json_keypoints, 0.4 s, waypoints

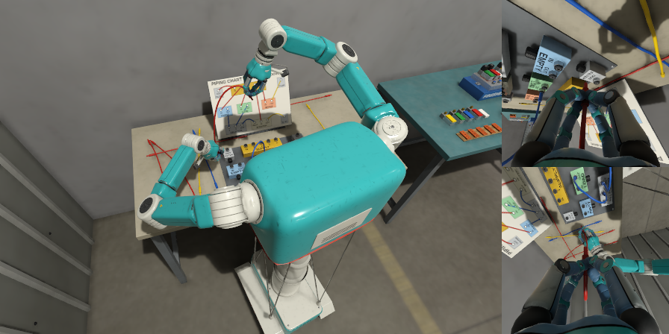R 404 32 463, 12 28 -95, -34 91 22, 1, tips 0 -3 120, 6 0 123, 0 12 121, -12 0 121. L 472 159 124, 27 -52 -81, 39 83 -40, 4, tips 0 8 122, 8 0 122, 0 -10 123, -10 0 122. Base. Camera -328 397 1075, 55 -28 -79, -44 -90 1
{"right": {"points": [390.0, -1.3, 577.6, 407.5, 22.2, 460.7, 400.2, 41.8, 465.6], "thumb": [0.0, -2.6, 120.4], "index": [6.0, 0.0, 122.8], "middle": [0.0, 12.3, 120.7], "ring": [-12.0, 0.0, 120.8]}, "left": {"points": [439.6, 220.8, 221.2, 476.7, 168.8, 118.9, 467.2, 148.8, 128.5], "thumb": [0.0, 7.8, 122.0], "index": [8.0, 0.0, 122.3], "middle": [0.0, -9.7, 123.0], "ring": [-9.6, 0.0, 122.3]}, "base": [0.0, 0.0, 0.000]}

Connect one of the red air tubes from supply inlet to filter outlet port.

{"right": {"points": [407.5, -38.2, 481.1, 434.1, -1.9, 369.4, 428.1, 16.2, 375.7], "thumb": [0.0, 12.4, 109.4], "index": [-22.1, 0.0, 99.7], "middle": [0.0, -11.7, 103.7], "ring": [10.0, 0.0, 105.8]}, "left": {"points": [471.0, 197.3, 248.3, 502.3, 152.1, 141.2, 494.8, 134.9, 148.1], "thumb": [-1.0, -17.6, 102.7], "index": [-26.0, 0.0, 90.3], "middle": [-1.0, 27.2, 87.0], "ring": [25.7, 0.0, 89.6]}, "base": [-0.1, 0.0, 0.000]}
